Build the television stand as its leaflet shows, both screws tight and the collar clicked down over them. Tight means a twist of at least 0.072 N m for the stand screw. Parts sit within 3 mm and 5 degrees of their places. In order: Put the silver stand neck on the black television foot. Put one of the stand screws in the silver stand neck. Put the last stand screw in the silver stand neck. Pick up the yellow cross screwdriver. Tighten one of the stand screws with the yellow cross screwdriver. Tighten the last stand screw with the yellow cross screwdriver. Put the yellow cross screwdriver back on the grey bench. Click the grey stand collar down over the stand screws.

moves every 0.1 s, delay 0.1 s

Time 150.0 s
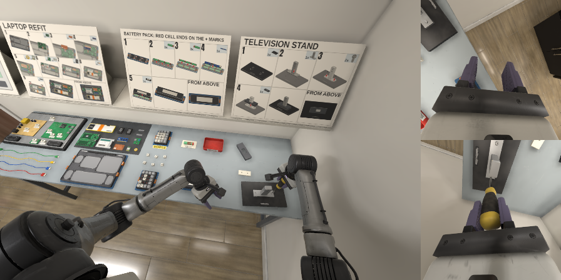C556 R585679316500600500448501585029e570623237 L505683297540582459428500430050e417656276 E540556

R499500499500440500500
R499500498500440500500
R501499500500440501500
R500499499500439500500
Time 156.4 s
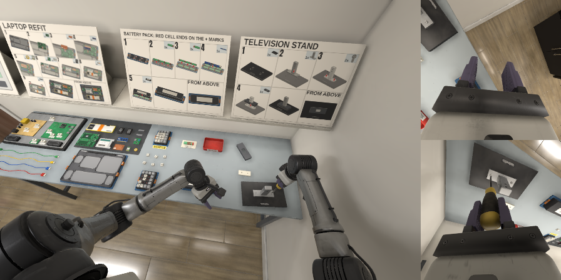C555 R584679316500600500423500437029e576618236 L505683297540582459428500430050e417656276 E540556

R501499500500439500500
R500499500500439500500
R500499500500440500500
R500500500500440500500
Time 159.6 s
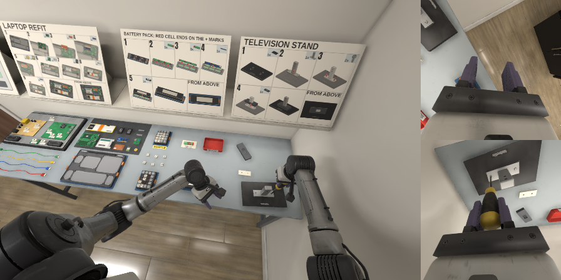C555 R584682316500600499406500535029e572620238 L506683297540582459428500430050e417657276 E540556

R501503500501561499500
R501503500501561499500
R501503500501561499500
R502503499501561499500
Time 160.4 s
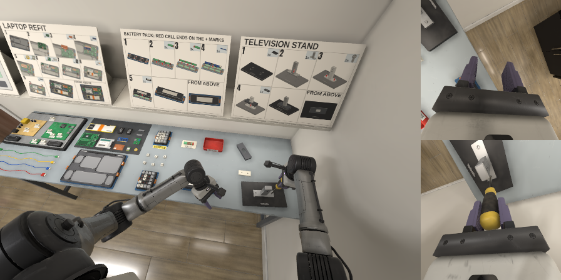C555 R584682316500600499544501590029e566625237 L505683297540582459428500430050e417656276 E540556

R502494499
R501493500500497499500
R500496502499476500500
R499498502499454500500
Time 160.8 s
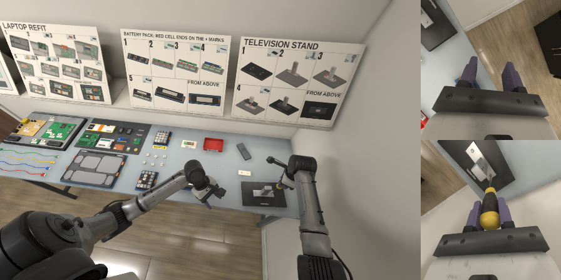C555 R585680316501600500545500589029e567625237 L506683297540582459428500430050e417656276 E540556

R499499500500442500500
R501500500500440501500
R501500499500440501500
R500499500500440500500
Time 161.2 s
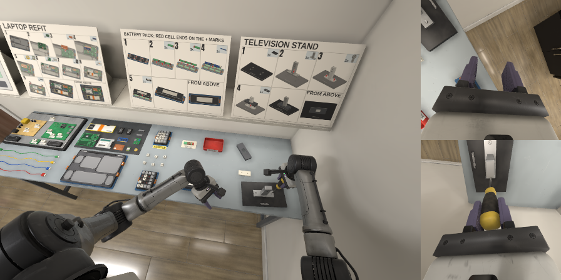C555 R585680316500600500467500594029e570623237 L505684297540582459428500430050e417656276 E540556

R500500499500440500500
R499499500500440500500e510492501
R500499500500440500500
R500499501499440500500
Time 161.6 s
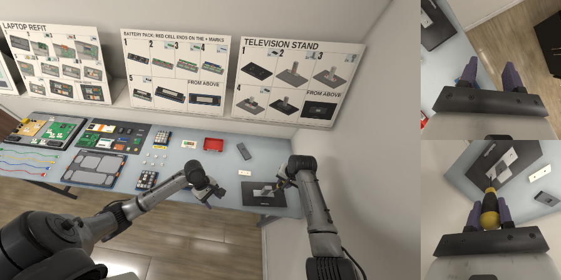C556 R584680316500600500407500538029e574620236 L505684297540582459428500430050e417657276 E540556

R499500500499439500500
R499500500500440500500
R501500499500439501500
R502499499500439501500
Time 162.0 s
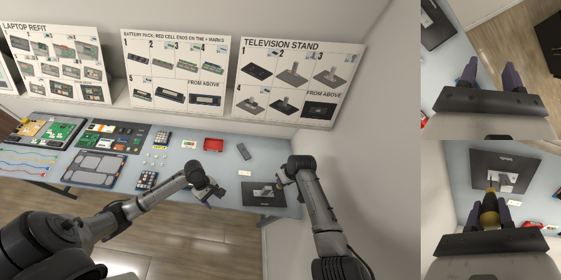C555 R584680316501600500411500455029e576618236 L505683297540582459428500430050e417657276 E540556

R501499500500440500500
R500500500500440500500
R500500500500439500500
R500500501500439500500e506491502
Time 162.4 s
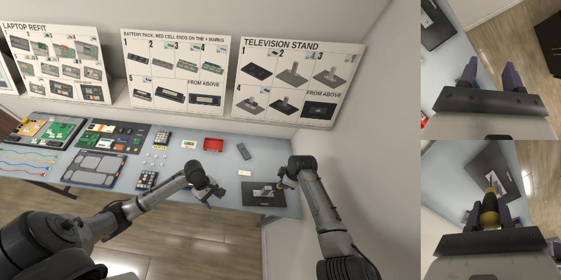C555 R585680316500600500476500403029e578616236 L505684297540582459428500430050e417656276 E540556

R500500500500439500500
R501499500500440500500
R500499500500440500500
R500500500500444500500
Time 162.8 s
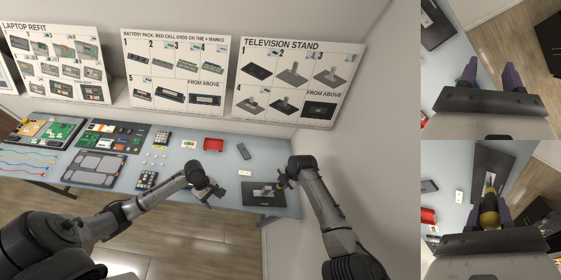C555 R585679316500600500549500413029e580613237 L506683297540582459428500430050e417656276 E540556

R500500500500463500500
hold
hold
R500500500500500500500
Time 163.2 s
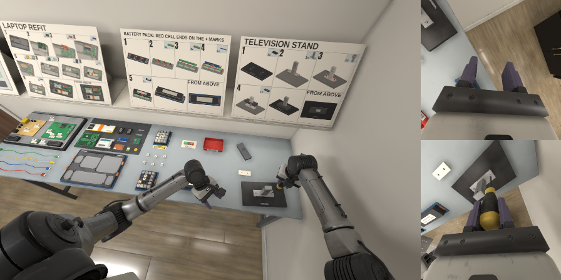C555 R585679316500600500587500450029e580612237 L506683297540582459428500430050e417656276 E540556

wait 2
R501502500
R501505500
R500507500
R499506500500503500500
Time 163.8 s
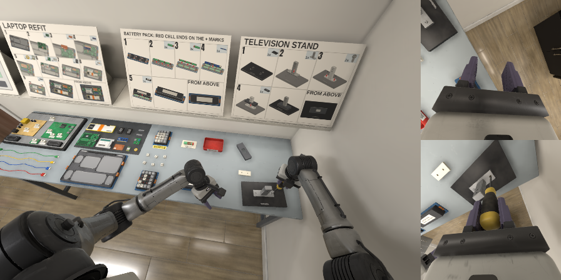C555 R585681316500600500587500450029e579613237 L506683297540582459428500430050e417656276 E540556

R501504500500521500500
R500503500500540499500
R500503500500551499500
R500503500500553499500
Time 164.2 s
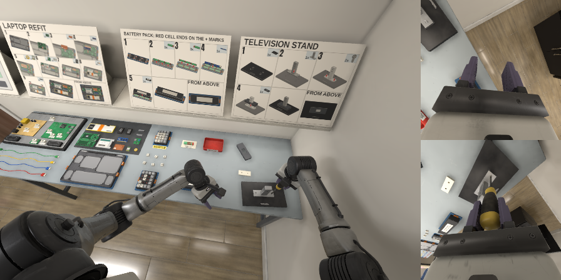C555 R585682316500600499556500417029e578614238 L505683297540582459428500430050e417657276 E540556

R500503500500554499500e497502499
R499503499501554499500
R500502499501554499500
R501502499501554500500
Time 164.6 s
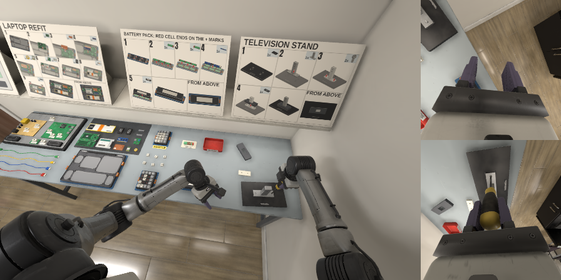C555 R584682316500600499484500401029e577616237 L506684297540582459428500430050e417657276 E540556

R501502501500555500500
R499502501500554499500
R500502501500554499500
R500502500501554499500
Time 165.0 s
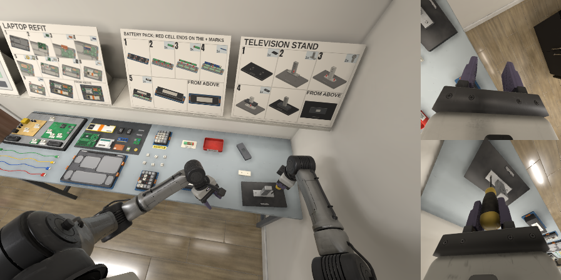C555 R584682316500600499420499440029e575618237 L505683297540582459428500430050e417656276 E540556

R500502500501554499500
R500502500501554499500
R500502500501554499500e498504498
R502502500501554500500
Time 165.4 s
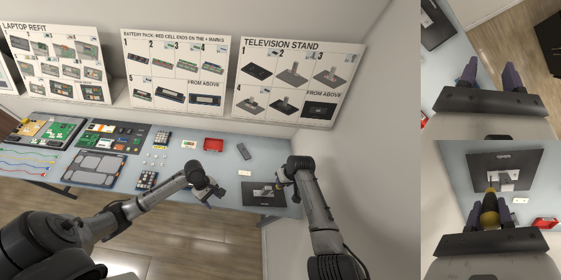C555 R584682316500600499401500511029e573620237 L506683297540582459428500430050e417656276 E540556

R502502500501554500500
R501502500501553499500
R499502500501546498500
R501502500501539499500
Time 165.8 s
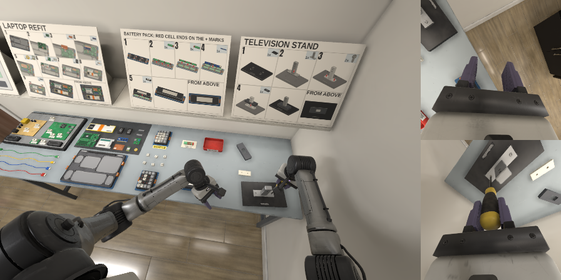C555 R584682316500600499432501573029e571621237 L505683297540582459428500430050e417656276 E540556

R501502500501536499500
R501502500501536499500
R501502499501536499500
R501502500501536499500
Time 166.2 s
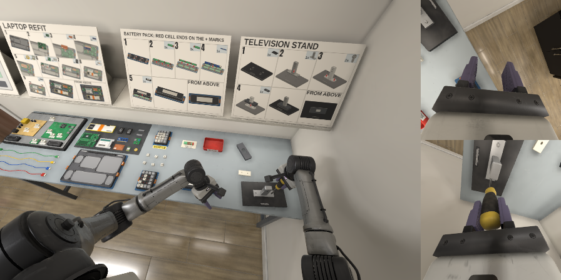C555 R584682316500600499475500597029e569623237 L505683297540582459428500430050e417656276 E540556

R501502501500535499500
R501502501500534499500
R501502499501527499500e500503499
R501502499501519499500
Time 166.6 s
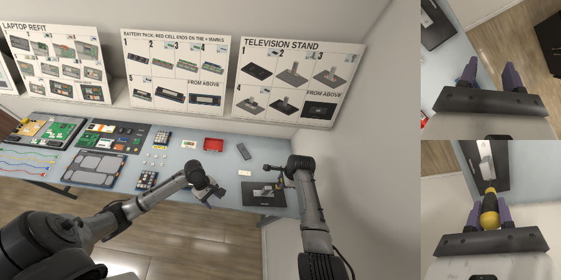C555 R584682316500600499518501598029e568624237 L505683297540582459428500430050e417656276 E540556

R501502499501515499500
R501502501500514499500
R501502501500514499500
R500500500500496500500
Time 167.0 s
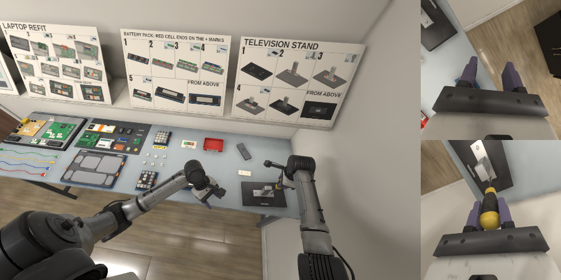C555 R584682316500600499534501594029e567624238 L506684297540582459428500430050e417656276 E540556

hold
hold
hold
hold
R500500500500506500500
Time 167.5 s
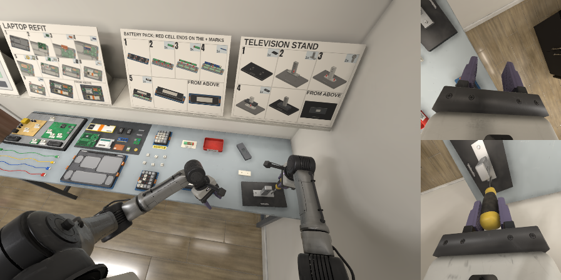C555 R584682316500600499527501596029e568624237 L506683297540582459428500430050e417656276 E540556

R500501500500513500500
R500501500500516500500
R500501500500515500500
R500501500500511500500
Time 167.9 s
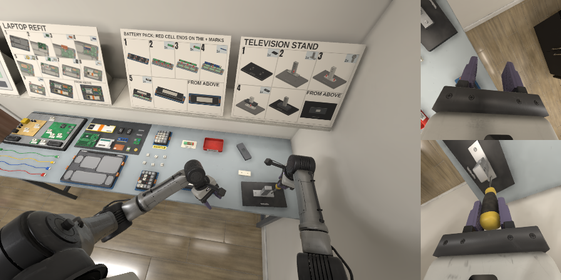C555 R584682316500600499543501590029e567624238 L506683297540582459428500430050e417656276 E540556

hold
hold
R500501498501493500500
R500501498501486500500
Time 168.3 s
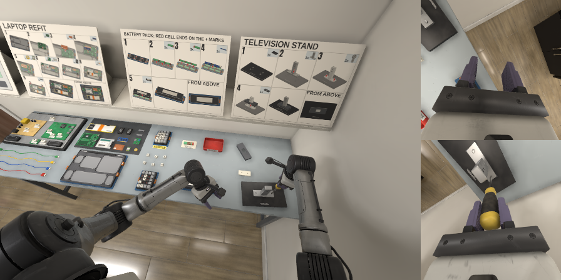C555 R584682316500600499544501590029e567625237 L506683297540582459428500430050e417656276 E540556

R500499500500488500500
R500496501
R500493501
R500492500500501500500
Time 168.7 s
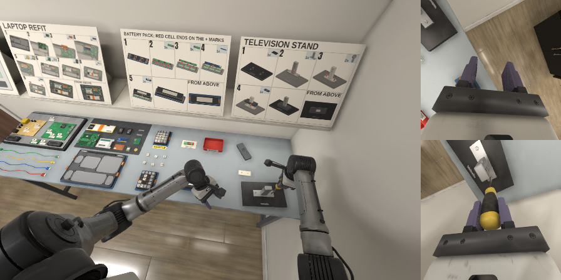C555 R584681316500600499534501594029e567624237 L505683297540582459428500430050e417656276 E540556

R500493500500508500500
R500494500500515500500
R500496500500513500500
hold
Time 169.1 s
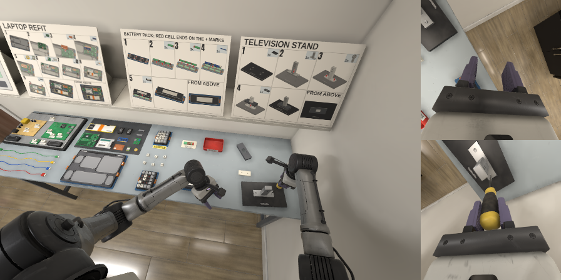C555 R584678316500600499548501588029e567625237 L505683297540582459428500430050e417656276 E540556

hold
hold
R500497498500498500500 L505499499498500498500
R502493494501496501500 L512497497496500496503
R503489485502492502500 L523495494493500493500
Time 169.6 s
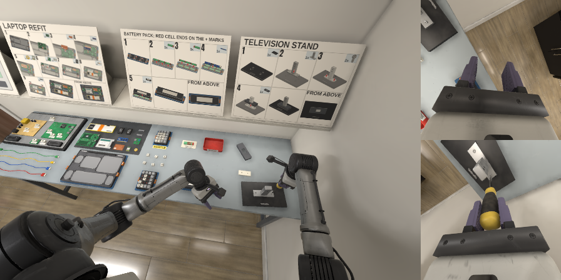C555 R584678316500600499547501588029e568625236 L506683297541581458428500430050e417657276 E540556

R502486473504486503500e521519465 L532493491491500491500
R500485461506479504500e525524450 L542491489488500488500
R496486451508473505500e525525441 L548489487486500485500
R486490448510469505500e519524438 L546489488486500486500
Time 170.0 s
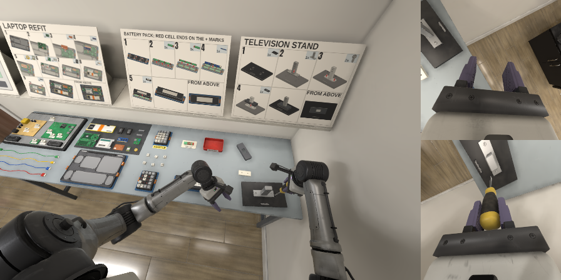C555 R585672306496600505530497595029e575632223 L518681294550570448428500430053e427659274 E540556

R477494450511467505500e514520439 L537491490488500488500
R466499457512466504500 L525494494491500492500
R458504462514466503500 L516496496495500494500
R450509473514467502500 L508497498
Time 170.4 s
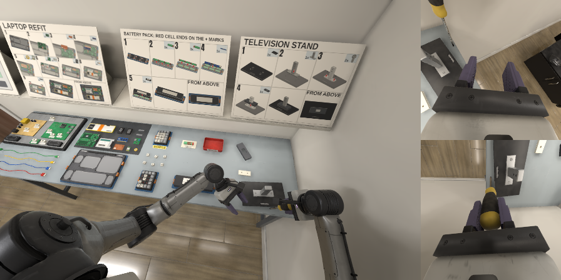C556 R574669284484597518481479596029e580642194 L535677289560549437428499431053e441660271 E540556

R448512481514469502500 L502499499499499499500
R451513492513473501500
R456513495512478500500
R467510500508485500500
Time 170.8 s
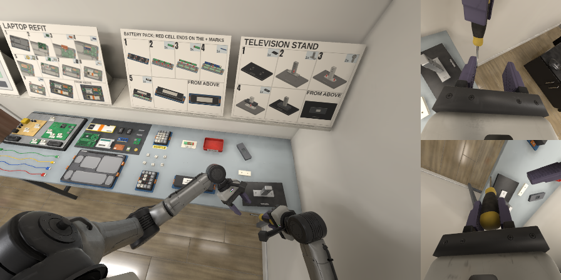C555 R554674278474593527445462574029e576647185 L536676289562547437428500430053e441660271 E540556

R479506501505491500500
R491503502
R497501500501499500500
hold
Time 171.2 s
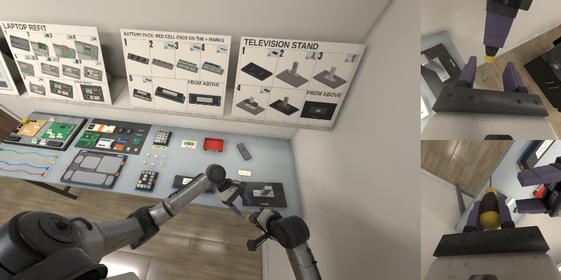C555 R546677278471591530437458565029e574648185 L536676289562547437428500430053e441660271 E540556

hold
L503503497
L507506493
L513510486500501500500
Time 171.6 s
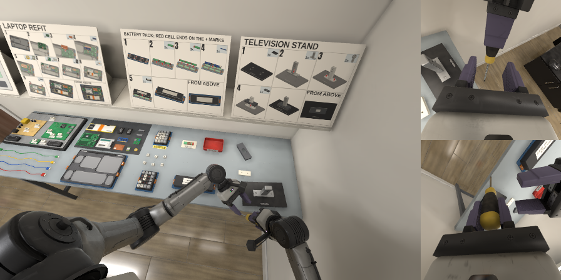C555 R546677278471591530437458565029e574648185 L537677288562547437429500430053e442660270 E540556

L517513482
L518514481
L517513483
L512509488
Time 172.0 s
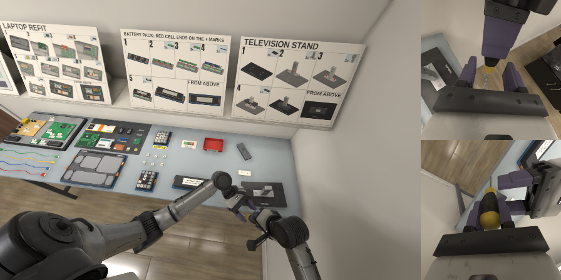C555 R546677278471591530437458565029e574648185 L543682281561547436428500431053e446660266 E540556

L507505494
L502502498
hold
hold
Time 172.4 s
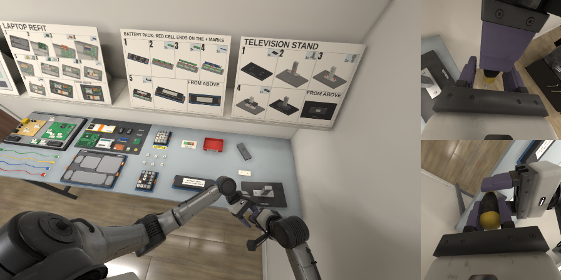C555 R546677278471591530437458565029e574648185 L546684278561547436428500431053e448660265 E540556

L500500500500500499460
L500500500500500499460
L500500500500500500460
hold
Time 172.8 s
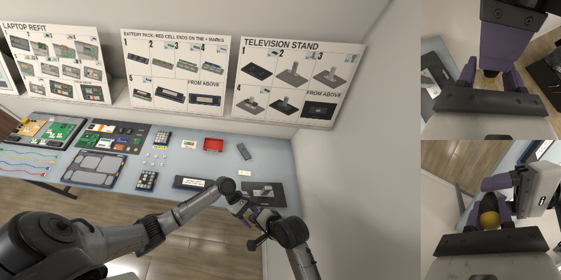C555 R546677278471591530437458565029e574648185 L546684278561547436428500431050e448660265 E540556

L500500500500500500460
L500500500500500500460
hold
hold
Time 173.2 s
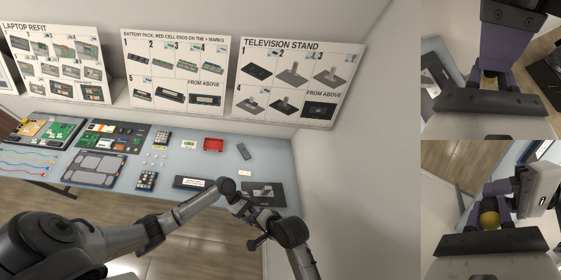C555 R546677278471591530437458565029e574648185 L546684278561547436428500431032e448660265 E540556

hold
hold
R501500500500500500519
hold
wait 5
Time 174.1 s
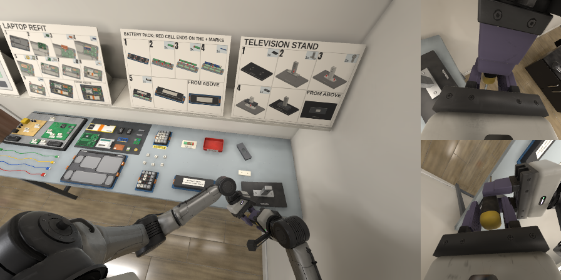C555 R546677278471591530437458565048e574648185 L546684278561547436428500431032e448660265 E540556

hold
R500498499 L500500502501501500500
R502494498 L498501504505502500500
R505486495 L496504510510504501500
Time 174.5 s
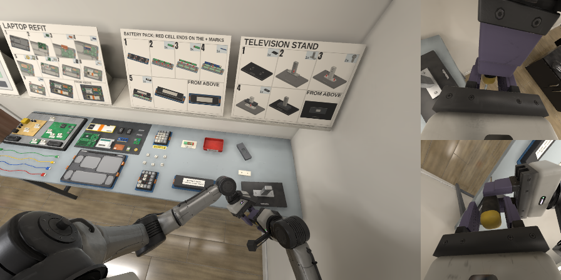C556 R547676278471591530437458565048e575648184 L545684279560549437427502432032e448660266 E540556

R508478492500501501500 L494507516516507502500
R510476488499505503500 L492511524522511503500
R512479485497511506500 L489516530527514504500
R513490480493519510500 L487521534529516505500
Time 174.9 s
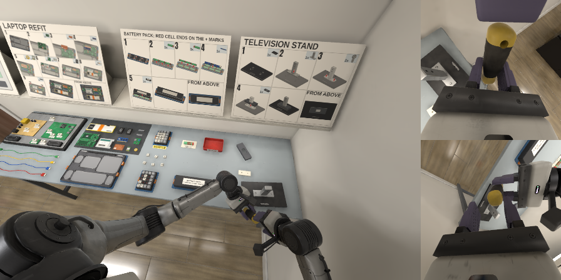C555 R551667273469590531444457570048e578646181 L542689288550568446418518446032e446658276 E540556

R512503478490527514500 L486524536528517506500
R513515474487533517500 L486527537527519508500
R513522472486536519500 L485530538526520509500
R514526471484538520500 L485532538525521510500
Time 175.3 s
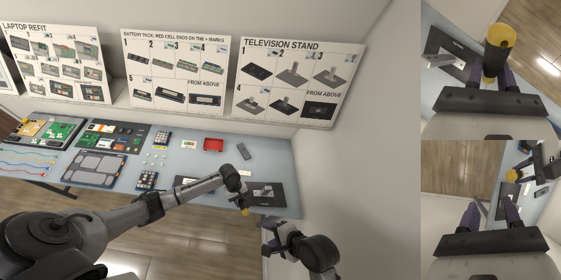C555 R556671263462587532490462592048e573649169 L537700303531589466405524478032e447654288 E540556

R514527471483539520500 L486534537523522511500
R512524474483536519500 L487534534521522512500
R511520478485531517500 L489534530519520512500
R508515484488523513500 L491531524515517510500
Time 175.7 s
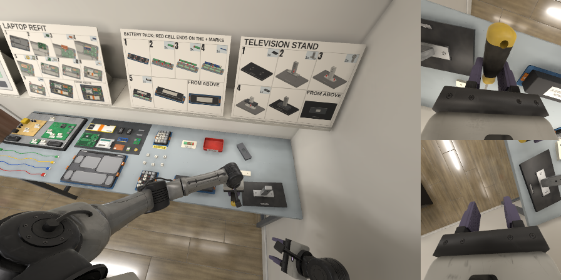C555 R560680253456584533540485591048e566652159 L532713316511598486401512510032e451650295 E540556

R505510489492516509500 L493527517511512508500
R503505494495509505500 L496522510507508505500
L498516504
L500510500
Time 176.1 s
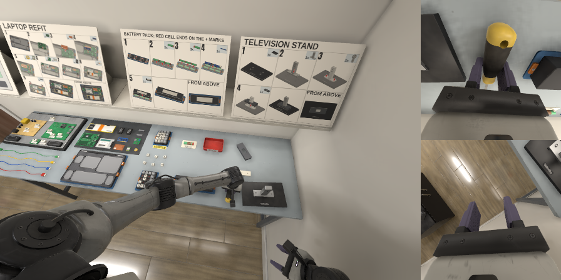C555 R562684249453582533558501581048e562653155 L529724322500600500404500527032e458648296 E540556

L500505501
hold
hold
L500500500
hold
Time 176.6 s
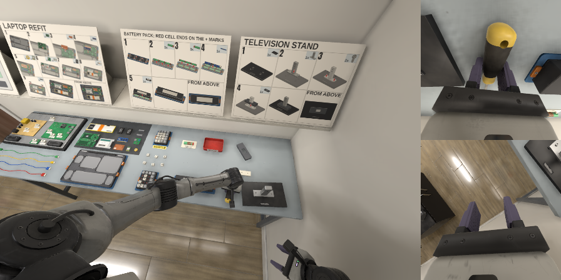C555 R562684249453582533558500581048e562653155 L529726322500600500404500527032e459648296 E540556

hold
L500500500500500500517
hold
hold
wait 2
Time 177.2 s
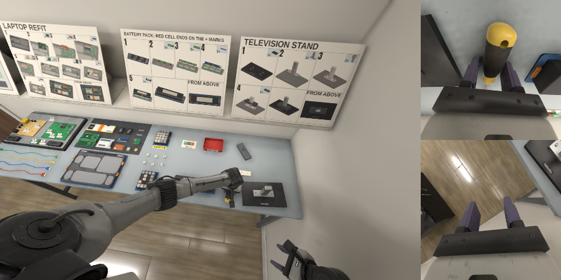C555 R562684249453582533558500581048e562653155 L529726322500600500404500527049e459648296 E540556

hold
R497500498 L500498500
R494500493 L500494500
R487500484 L499487499
R479500474 L499480498
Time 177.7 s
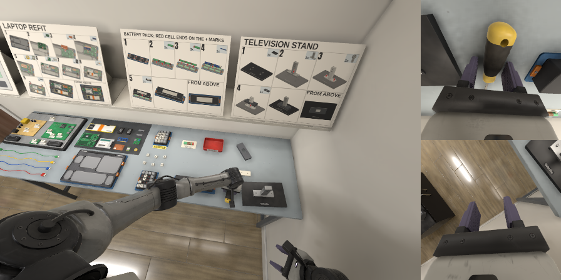C555 R561683247453582533558500581048e561653152 L529724322500600500404500527049e457648297 E540556

R472500467e487493464 L496477494
R471501465 L491477489
R475501469 L486481484
R481500479 L484487482
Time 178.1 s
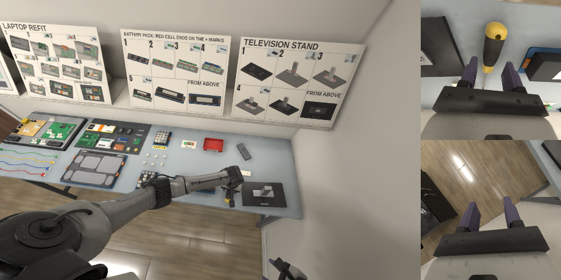C555 R550684234453582533558500581048e555650137 L527715319500600500404500527049e449649297 E540556

R490500489 L486494483
R497500496 L490497487
L494499492
R500500500
